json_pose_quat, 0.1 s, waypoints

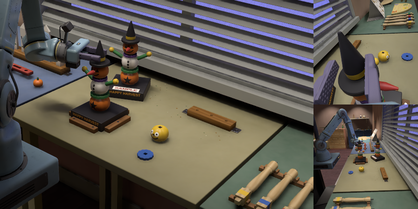R 465 12 213, 34 -94 -3, -94 -34 -1, 43. Camera -616 -949 817, 73 50 -46, 58 -81 5
{"arm": {"position": [0.465, 0.012, 0.213], "rotation": [0.398, 0.585, -0.413, 0.573], "gripper": 0.043}}

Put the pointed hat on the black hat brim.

{"arm": {"rotation": [0.399, 0.587, -0.412, 0.571]}}
